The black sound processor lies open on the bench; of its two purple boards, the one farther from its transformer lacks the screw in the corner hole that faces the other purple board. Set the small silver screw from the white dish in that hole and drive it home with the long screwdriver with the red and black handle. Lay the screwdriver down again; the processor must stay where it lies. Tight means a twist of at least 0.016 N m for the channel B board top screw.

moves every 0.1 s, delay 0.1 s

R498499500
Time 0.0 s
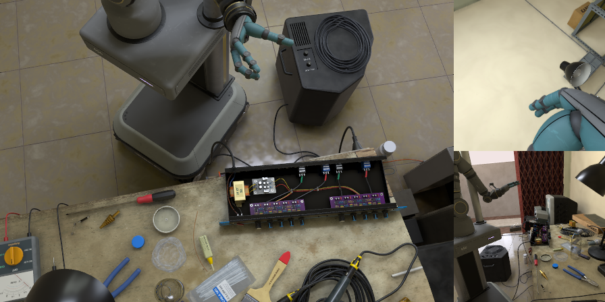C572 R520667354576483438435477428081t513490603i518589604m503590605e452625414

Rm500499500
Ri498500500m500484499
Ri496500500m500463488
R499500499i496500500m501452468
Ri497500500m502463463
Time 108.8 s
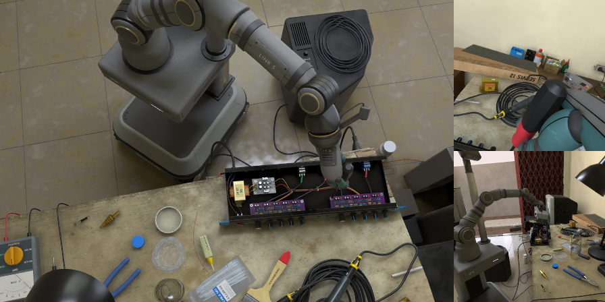C572 R563724312545589492484499401001t504530604i522550605m505537557e485686395

Rt507505498i496496498
Rt508505498i495496498m500500501
Rt508506498i495495498
Rt509507498i496495498
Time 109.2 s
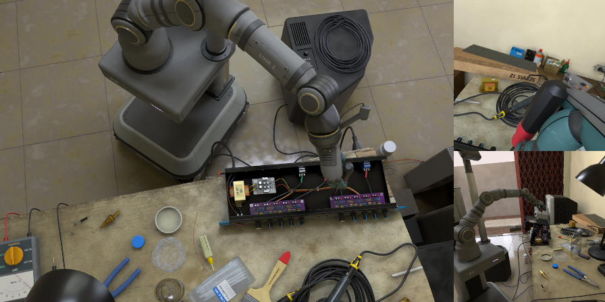C572 R563724312545589492484499401005t508527605i517551605m505537558e485686395

hold
Rt505502499i498501500
Rt503499499i499503500
Rt502497499i499505500
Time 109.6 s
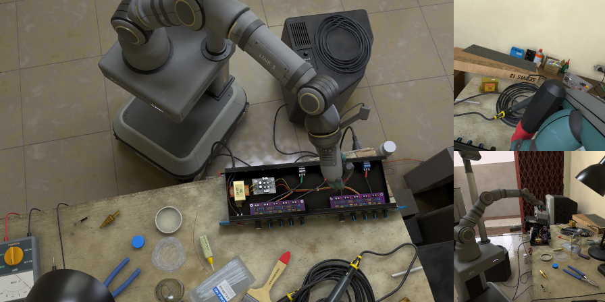C572 R563724312545589492484499401007t513525605i513553605m505537558e485686395

Rt500497500i500504500
Rt494498500i504502500
Rt489502500i509498500
Rt487505500i511495500
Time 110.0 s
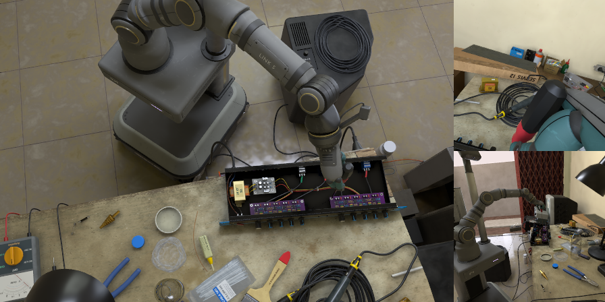C572 R563724312545589492484499401012t512523604i515557605m505537558e485686395

Rt491507500i508494500
Rt498507500i503494500
Rt504508499i498493499
Rt506508499i495492498
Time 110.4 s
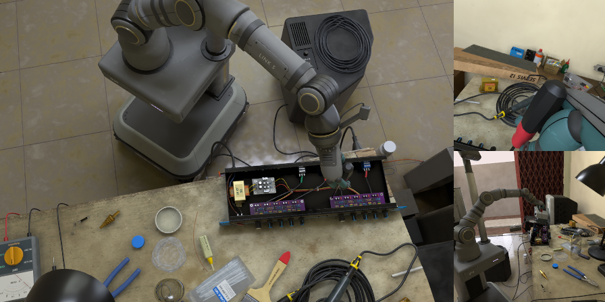C572 R563724312545589492484499401002t502529604i524550605m505537558e485686395

Rt506505500i496494499
Rt506504500i496495499
Rt507504499i497496498
Rt508504499i496496498
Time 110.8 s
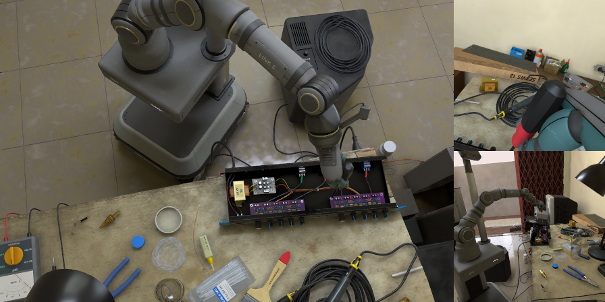C572 R563724312545589492484499401001t504530605i522549605m505537558e485686395

Rt509505498i496496497
Rt509505498i495495498
Rt508507498i495495498
Rt507508498
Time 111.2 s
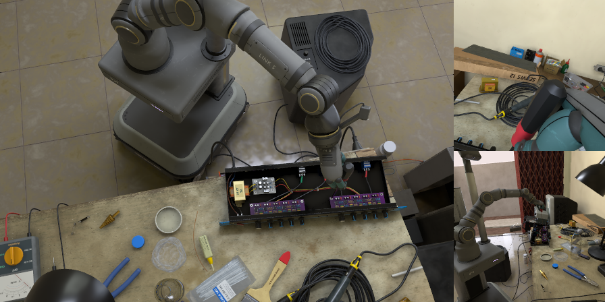C572 R563724312545589492484499401006t509526605i516552605m505537558e485686395

Rt506508498
Rt504500499i499502500
Rt503497499i499505500
hold
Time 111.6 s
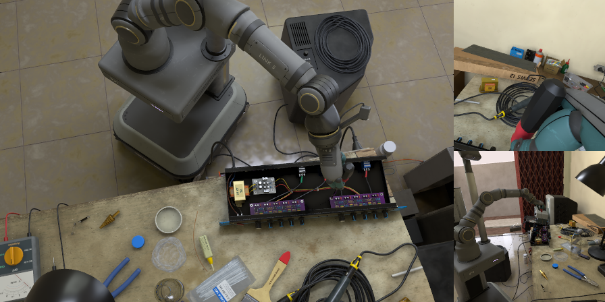C572 R563724312545589492484499401008t514525605i513553605m505537558e485686395

Rt497498500i503503500
Rt491500500i508500500
Rt487503500i511496500
Rt488505500i510495500
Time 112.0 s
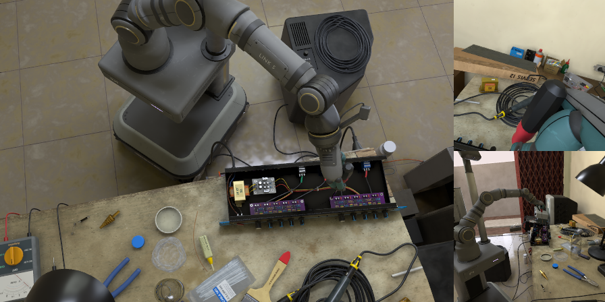C572 R563724312545589492484499401011t509523604i518556605m505537558e485686395

Rt495507500i505494500
Rt502508499i499493499
Rt506509499i495492498
Rt507506500
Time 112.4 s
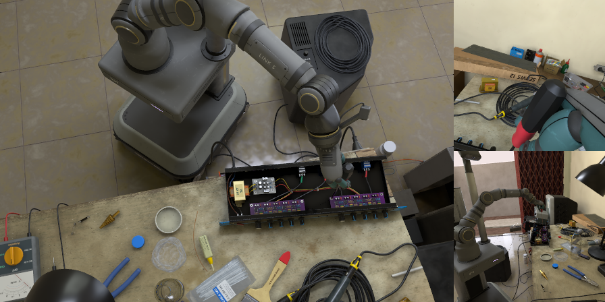C572 R563724312545589492484499401000t503530604i524550605m505537558e485686395

Rt506504500
Rt507504499i497495498
Ri496495499
Rt507505498i495496498
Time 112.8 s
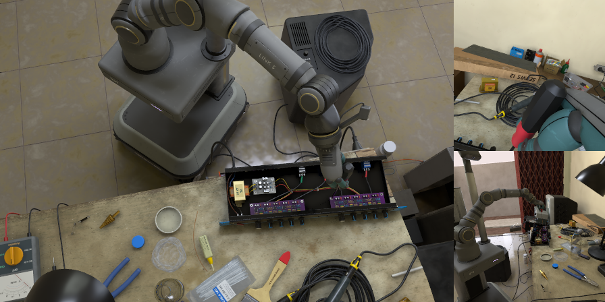C572 R563724312545589492484499401002t505529605i521550605m505537558e485686395

Rt508505498i495495498
Rt509506498i496495498
Ri496495498
Rt508508498
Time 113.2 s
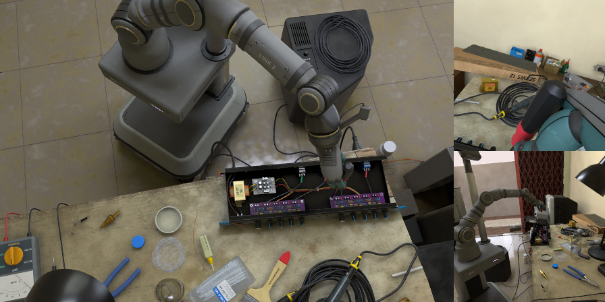C572 R563724312545589492484499401006t510526605i516551605m505537558e485686395

Rt505501499i498501500
Rt503499499i499503500
Rt502497499i499505500
Rt499497500i501504500
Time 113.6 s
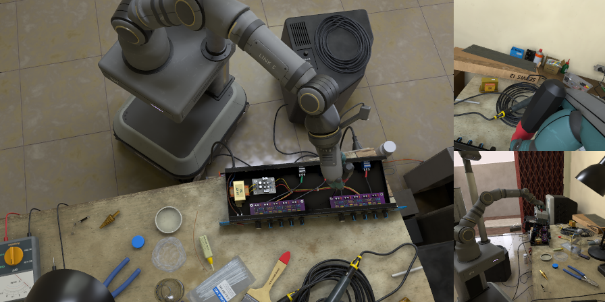C572 R563724312545589492484499401008t514525604i513554605m505537558e485686395

Rt493499500i506502500
Rt488502500i510498500
Rt487505500i511495500
Rt492506500i507494500
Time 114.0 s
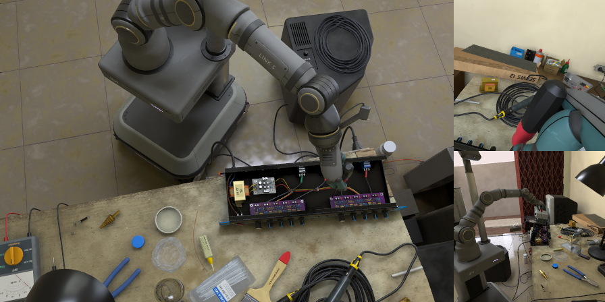C572 R563724312545589492484499401010t506524604i520556605m505537558e485686395

Rt499508500i501493499
Rt505509499i497492498
Rt506508499i495492498
Rt506505500i496495499
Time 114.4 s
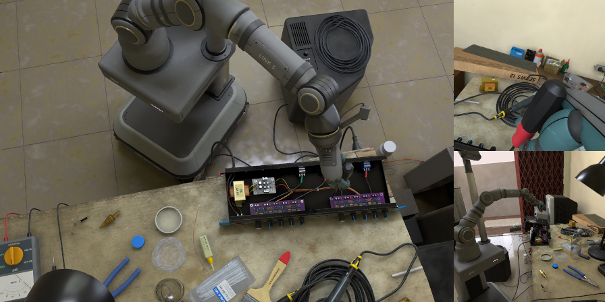C572 R563724312545589492484499401000t503531604i523549604m505537558e485686395

Rt507504500
Ri497495498
Rt508504498i496495498
Rt508505498i495495498
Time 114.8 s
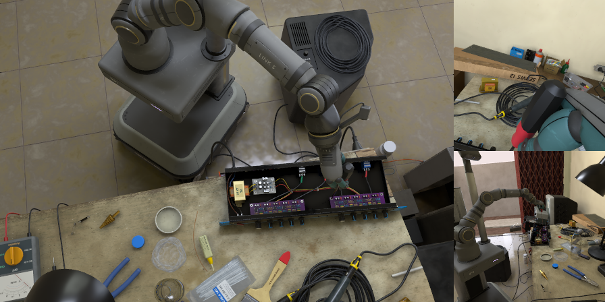C572 R563724312545589492484499401002t504529605i521550605m505537558e485686395

Rt509505498i495495498
Rt509507498i496495498
Rt508508498i497495498
hold
